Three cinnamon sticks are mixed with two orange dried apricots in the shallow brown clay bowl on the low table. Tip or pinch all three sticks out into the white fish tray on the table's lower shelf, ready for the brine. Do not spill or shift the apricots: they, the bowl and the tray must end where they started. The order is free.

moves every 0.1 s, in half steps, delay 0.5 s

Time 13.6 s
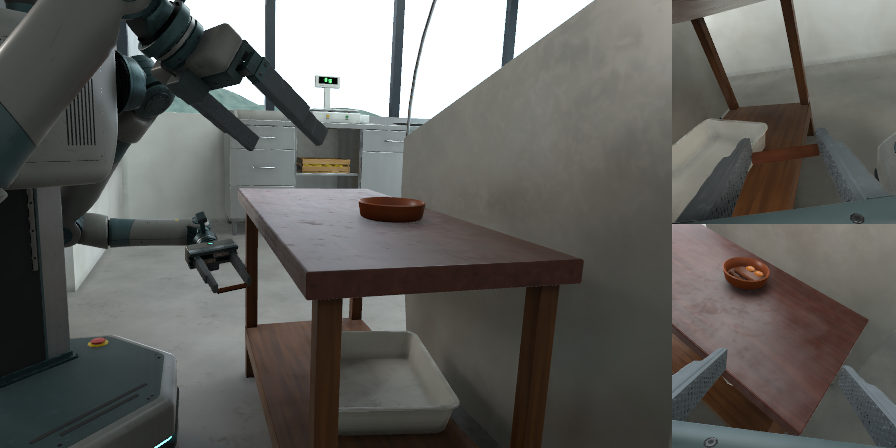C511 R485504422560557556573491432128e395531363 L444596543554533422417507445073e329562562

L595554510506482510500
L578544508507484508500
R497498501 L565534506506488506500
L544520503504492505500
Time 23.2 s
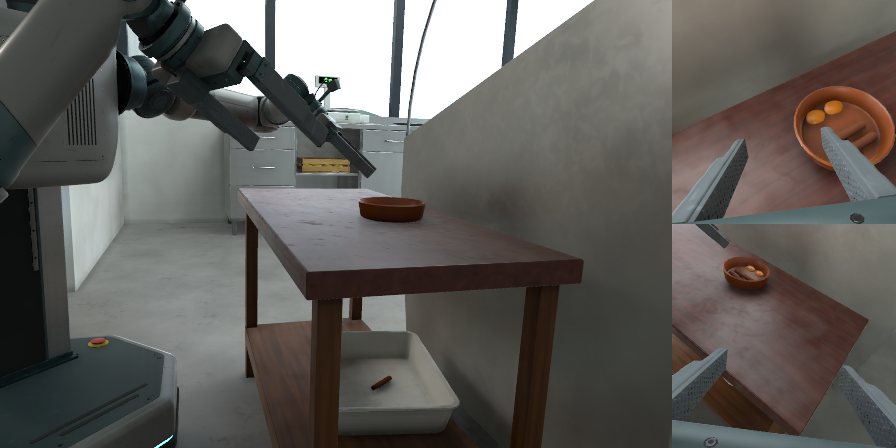C511 R485504423560557556573491432128e395531363 L525523544574567493492499400084e451480629

L499512436502472492500e585416330
L495512447502476492500e563428343
L494510460502482492500e543446371
L494506478502488496500
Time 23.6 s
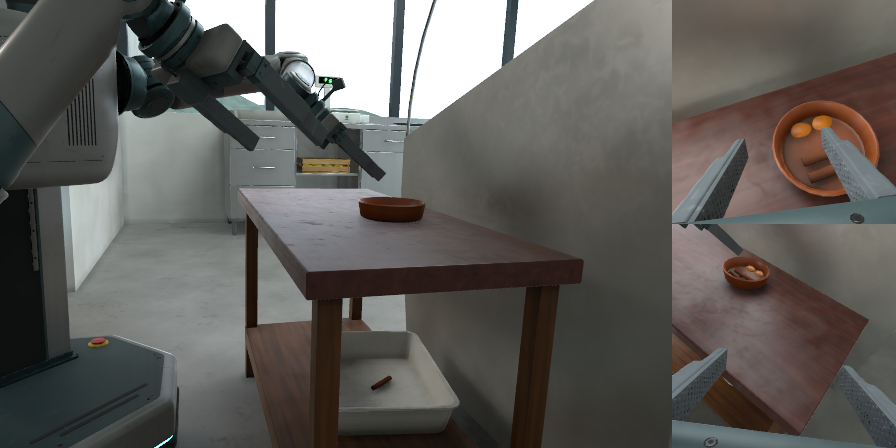C511 R485504423560557556573491432128e395531363 L527524532575565508511500401084e472453607

hold
hold
hold
hold
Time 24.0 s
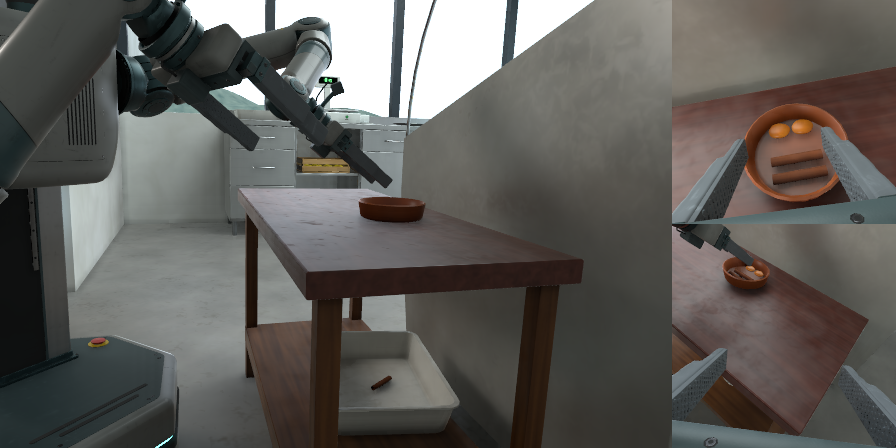C511 R485504422560557556573491432128e395531363 L527527522576561521526500404084e485440579

L511510501
L522522505499500502500
L529540509
L527546510499500502500
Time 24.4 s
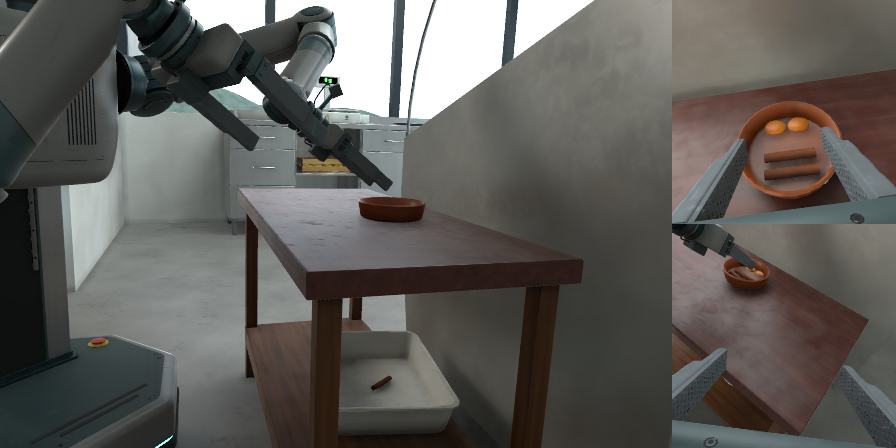C511 R485504423560557556573491432128e395531363 L527527521576561523529501404084e486438575

L519546506
L510542503
L504532500
L500524500
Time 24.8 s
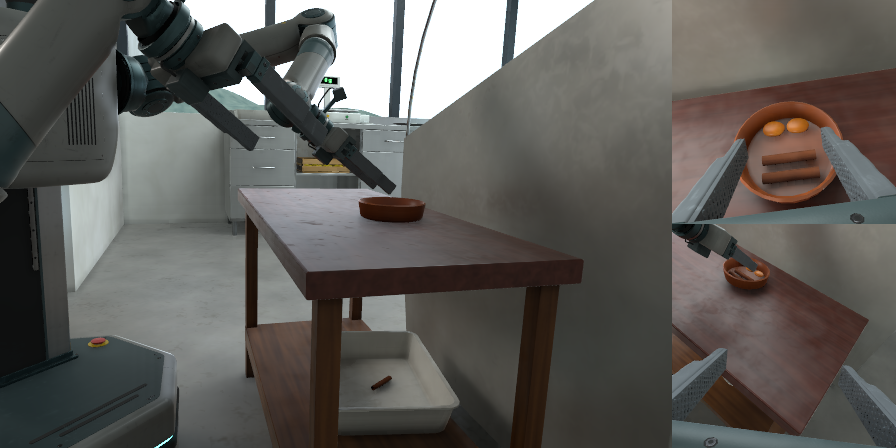C511 R485504423560557556573491432128e395531363 L530531522575562523529501404084e486441576

L498512499
hold
hold
hold
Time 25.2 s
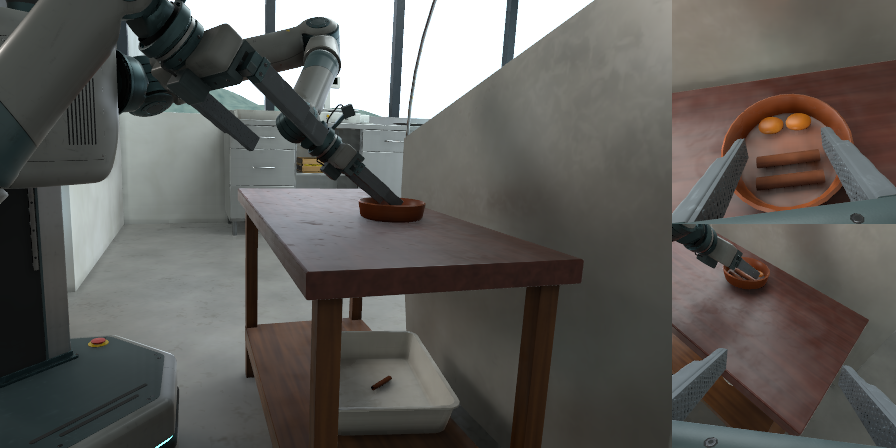C511 R485504423560557556573491432128e395531363 L533539523575562523529501404084e489445574

L497498501500500500496
hold
L499496502500500500496
L500496500
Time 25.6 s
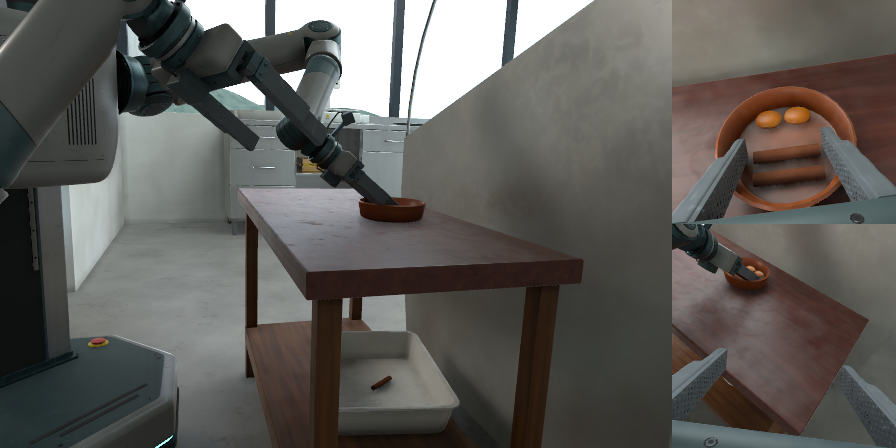C511 R485504423560557556573491432128e395531363 L533541523575562523529501404084e489447574

L498496499500500500496
L498498499
L498498499500500500496
hold
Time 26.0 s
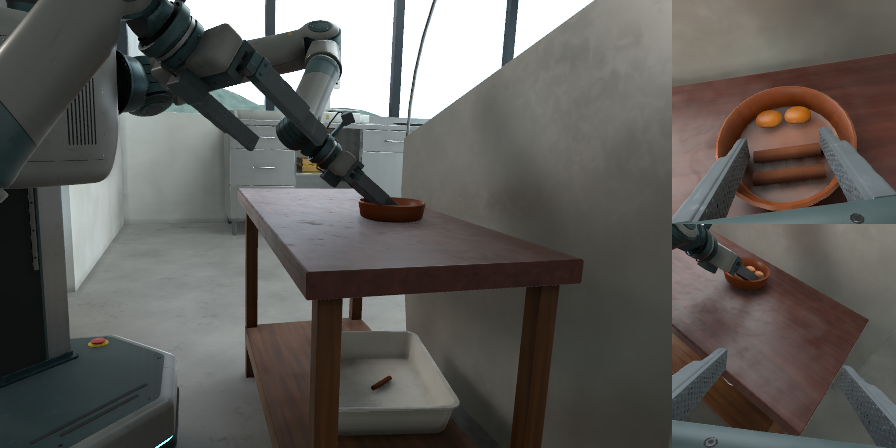C511 R485504423560557556573491432128e395531363 L533541523575562523529501404076e489447574

hold
hold
L498482499
L498464499
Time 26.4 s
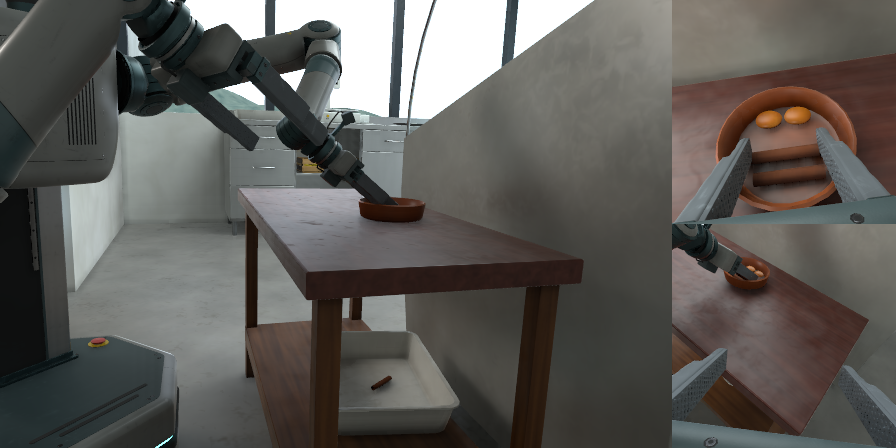C511 R485504423560557556573491432128e395531363 L533541523575562523529501404073e489447574

L494442494499502502500
L487430486501504503500
L481418467501508507500
L476410448501512510500
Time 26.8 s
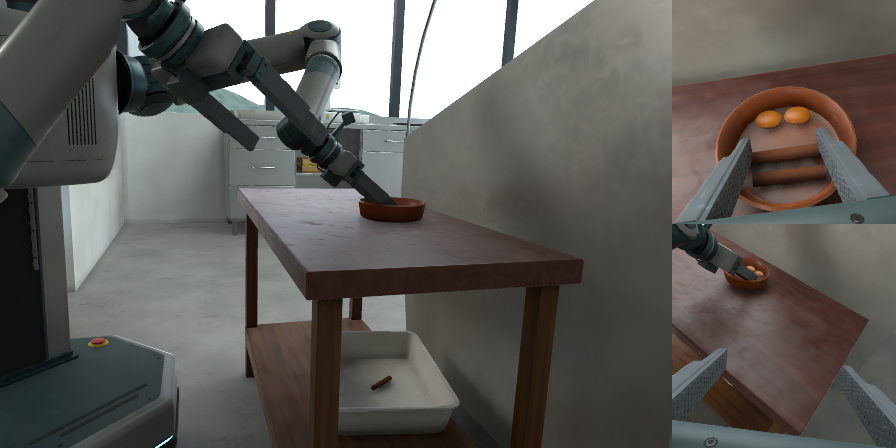C511 R485504423560557556573491432128e395531363 L533540523575562523529501404073e489446574

L472402430500518513500
L469400419499524515500
L469400415498530517500
L473404415497536514500
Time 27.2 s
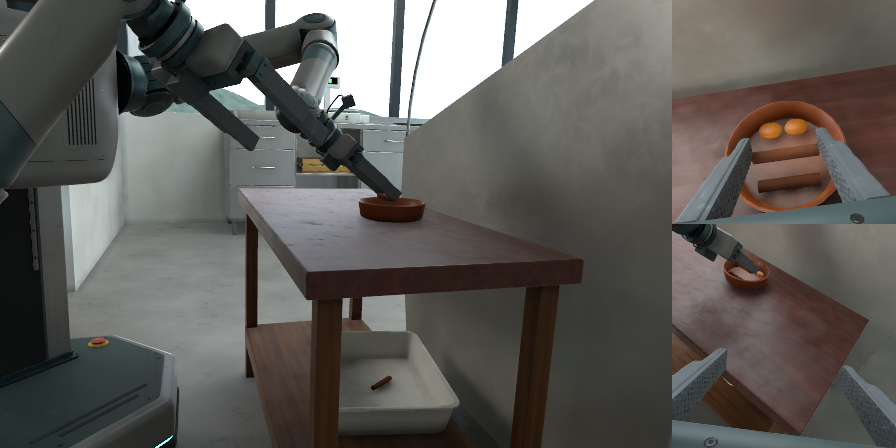C511 R485504423560557556573491432128e395531363 L531529520574564521526501403073e485439577

L482422433493542510500
L490444456489544503500
L497470485488546498500
L500488504486544492500
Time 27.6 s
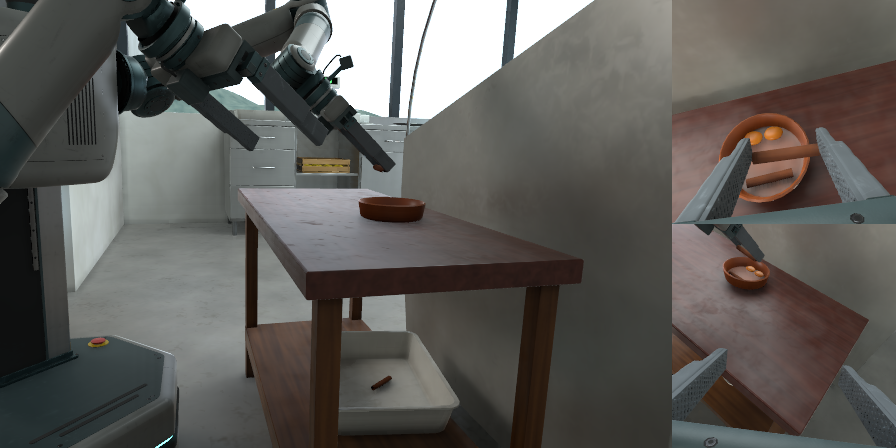C511 R485504423560557556573491432128e395531363 L527512507570570511513503401073e480427576

L500506525483544489500
L496520537483542486500
L488530548484542484500
L480536553484540482500
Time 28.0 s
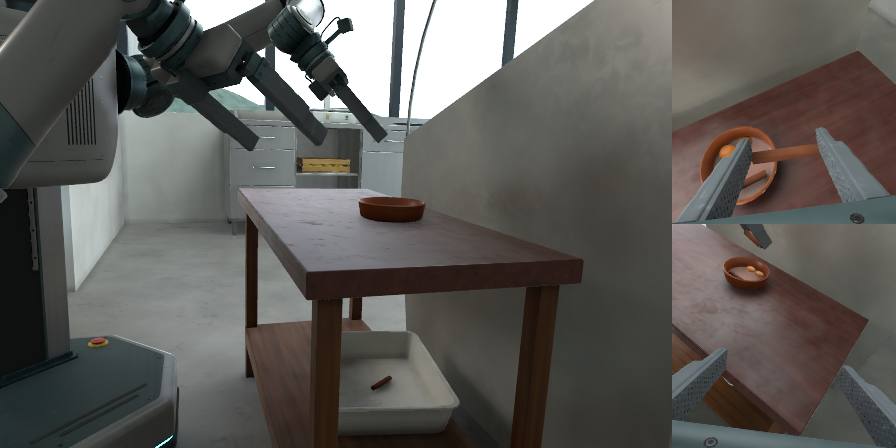C511 R485504422560557556573491432128e395531363 L524502498568573493491499400073e475424581

L473538554487536482500
L471536550489530483500
L466534545491528484500
L461536543492526485500e400702555
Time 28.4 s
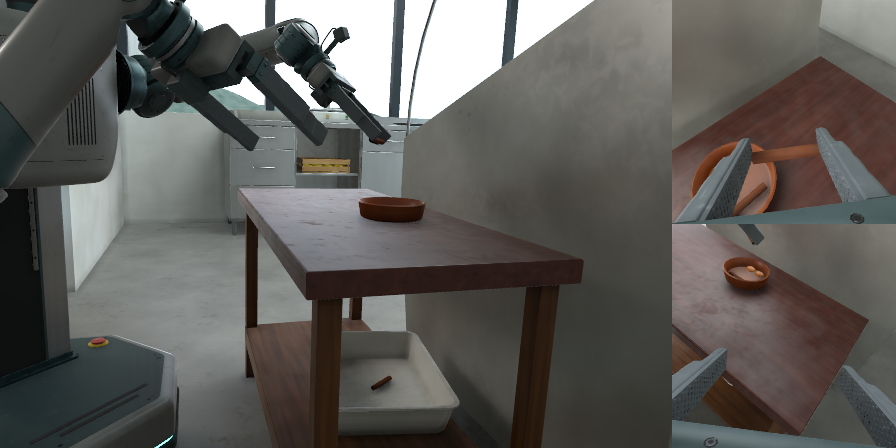C511 R485504423560557556573491432128e395531363 L525503502567567468464492407073e469439603

L457536542492526485500e389696537
L451536544493526483500e377672524
L436540552492528482500e350642521
L418544558491532479500e323612520
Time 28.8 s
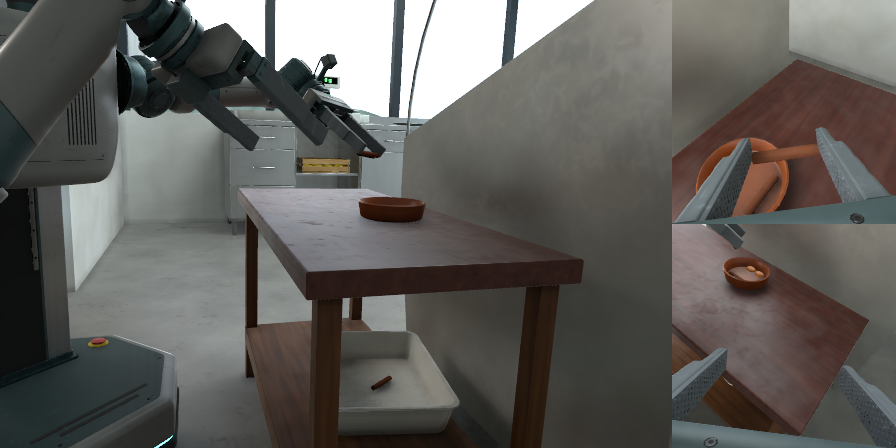C511 R485504423560557556573491432128e395531363 L519511513564556447442490419073e451478629

L402544563492534477500e311578518
L396538562494532478500e315564504
L386532554496532482500e330572483
L377528547497532485500
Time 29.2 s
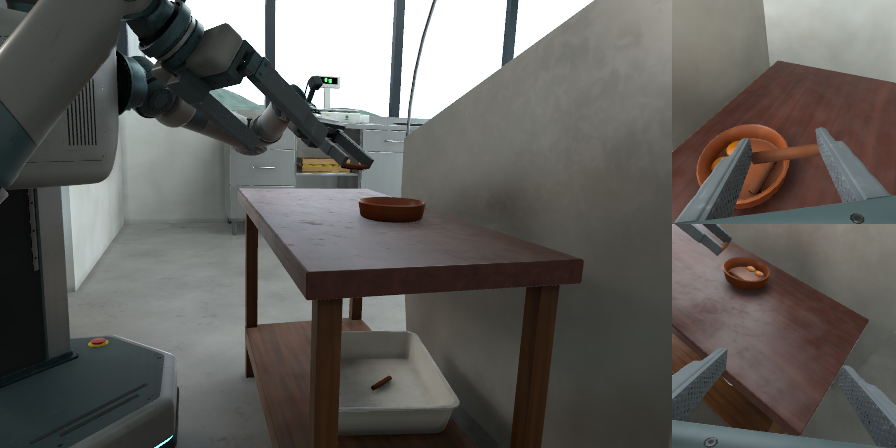C511 R485504423560557556573491432128e395531363 L511518521560546435429493430073e429510635

L368522538496532486500
L362518532497532489500e365566443
L360516527498532492500e378560436
L358516523501532494500e388544439
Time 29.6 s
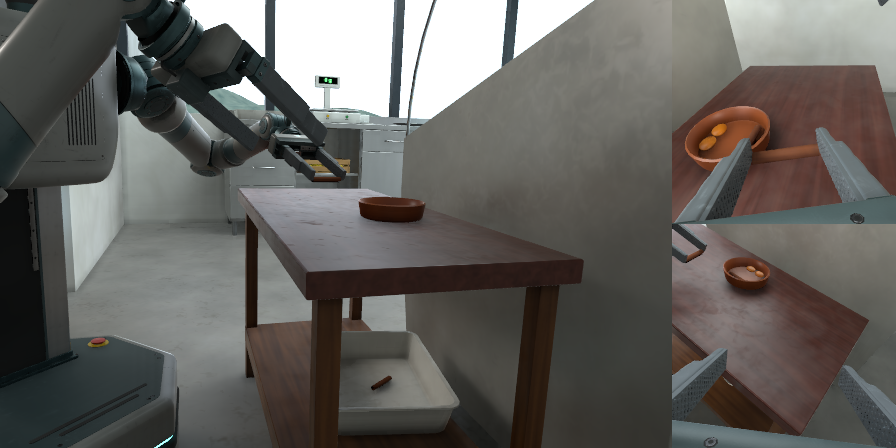C511 R485504423560557556573491432128e395531363 L496525531552537423418499443073e404522637

L357518520502530496500e394540431
L357522516502528496500e396534428
L359528512502524496500e404544409
L363538510502522496500e402532408
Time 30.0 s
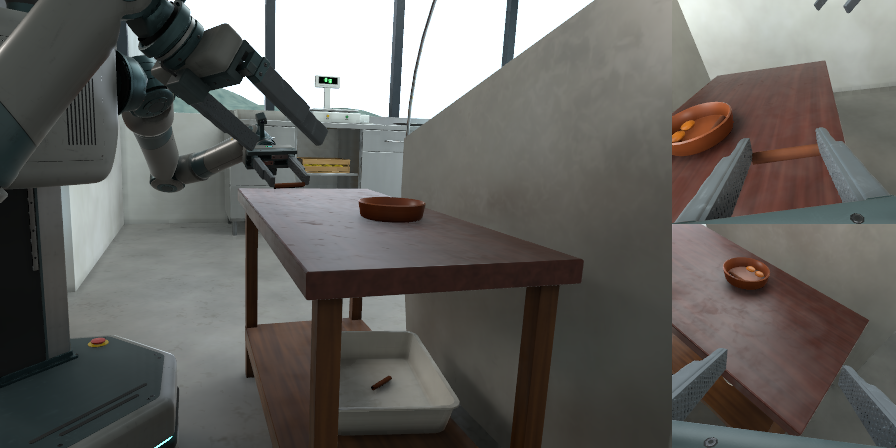C511 R485504423560557556573491432128e395531363 L470529539539531414408505460073e369537626

L370552505503518499500e398520406
L379570500503514499500e395502404
L405592494502506501500e404506396
L435612490502496501500e423516386
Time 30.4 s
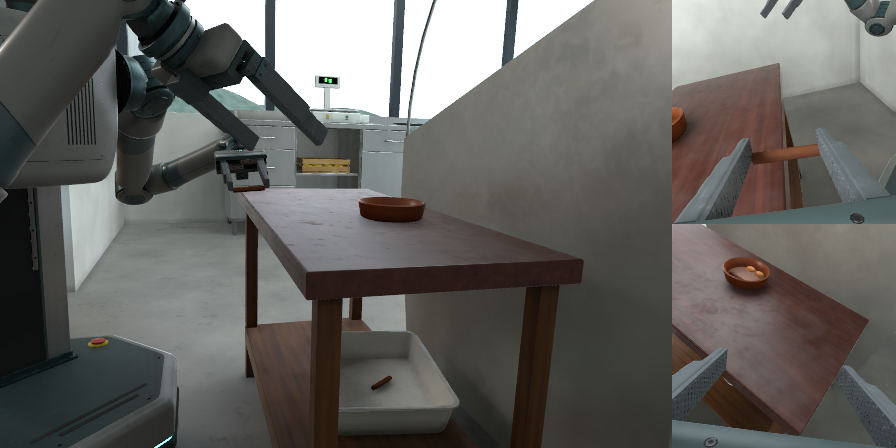C511 R485504423560557556573491432128e395531363 L446533542527531409404509474073e349544612

L472626485502488501500e450530386
L500630484502482501500e473538390
L527630483502480501500
L547626485503476504500e511542426
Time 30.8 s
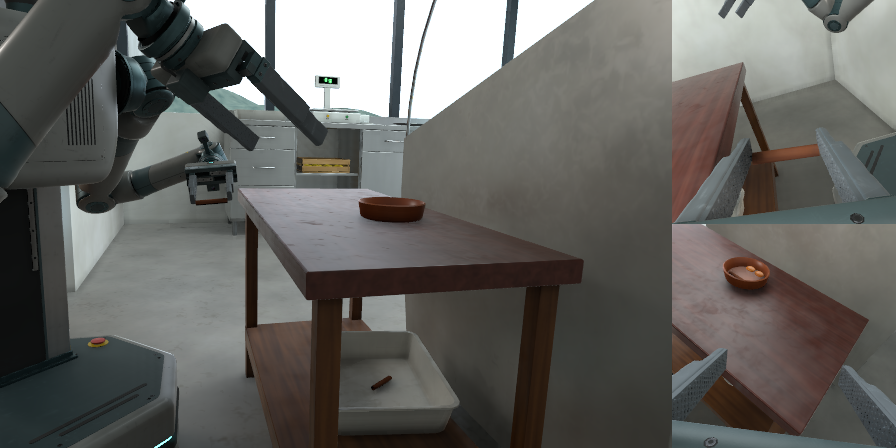C511 R485504423560557556573491432128e395531363 L425544543521531407402511481073e330546593

L564620487503476504500e523542444
L576614489504474505500
L586608492504476505500
L594602494506476506500
